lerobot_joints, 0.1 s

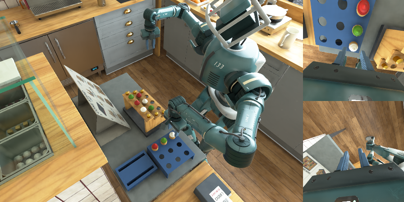R joints 112 88 -95 121 -81 104 -60, 332 -394 218, 1 0 -100, -100 -7 -1, 29. L joints 108 50 -114 127 93 -76 95, 357 183 119, 1 0 -100, 36 -93 0, 42. Torso joints 416. Base. Camera 574 653 966, -14 -62 -77, -97 24 -1
{"right_j1.pos": 112.1, "right_j2.pos": 88.4, "right_j3.pos": -95.3, "right_j4.pos": 120.9, "right_j5.pos": -80.9, "right_j6.pos": 103.5, "right_j7.pos": -60.3, "right_grip.pos": 26, "left_j1.pos": 108.4, "left_j2.pos": 50.5, "left_j3.pos": -113.8, "left_j4.pos": 126.7, "left_j5.pos": 93.4, "left_j6.pos": -75.5, "left_j7.pos": 94.8, "left_grip.pos": 38, "t1.pos": 415.7, "forward.pos": 0.0, "left.pos": 0.0, "turn_left.pos": 0.0}

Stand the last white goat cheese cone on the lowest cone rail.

{"right_j1.pos": 112.1, "right_j2.pos": 88.4, "right_j3.pos": -95.3, "right_j4.pos": 120.9, "right_j5.pos": -80.9, "right_j6.pos": 103.5, "right_j7.pos": -60.3, "right_grip.pos": 26, "left_j1.pos": 107.3, "left_j2.pos": 50.3, "left_j3.pos": -114.3, "left_j4.pos": 126.6, "left_j5.pos": 92.1, "left_j6.pos": -74.8, "left_j7.pos": 95.1, "left_grip.pos": 38, "t1.pos": 415.7, "forward.pos": 0.1, "left.pos": 0.0, "turn_left.pos": 0.0}
